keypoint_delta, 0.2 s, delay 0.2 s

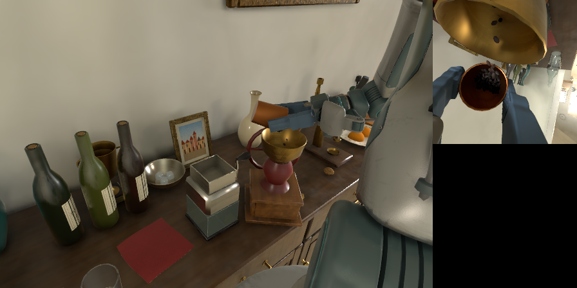R 154 305 585, -92 36 14, -15 0 -99, 72. Camera 616, 1 53 85, 100 -2 0

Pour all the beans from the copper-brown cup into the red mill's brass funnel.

R513516499488464492491464511
